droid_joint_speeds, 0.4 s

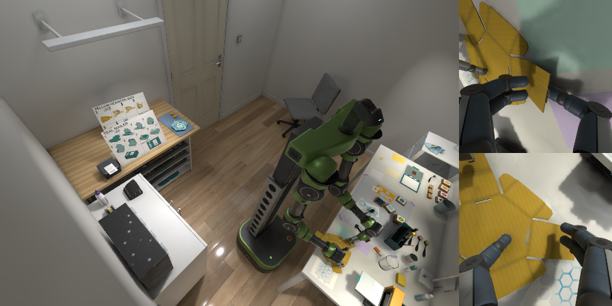R joints -22 -2 78 41 -73 36, 456 17 788, 46 29 -84, 75 -63 20, 79, tips 0 -49 145, 12 48 147, -12 48 147. L joints 3 6 70 -9 -73 -113, 464 194 774, -20 -46 -86, 34 80 -50, 20, tips 0 20 129, 12 -18 130, -12 -18 130. Torso joints 743. Base. Camera 182 -910 2278, -44 48 -76, 65 75 10

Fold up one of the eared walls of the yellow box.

[0.00, 0.00, 0.00, 0.00, 0.01, -0.01, 0.37, 0.000, 0.000, 0.000, 0.000, 0.000, 0.000, 0.000, 0.000, 0.000, 0.02, 0.02, 0.00, 0.00, -0.01, -0.02, 0.84, 0.000, 0.000, 0.000, 0.000, 0.000, 0.000, 0.000, 0.000, 0.000, 0.000, 0.000, 0.000, 0.000]
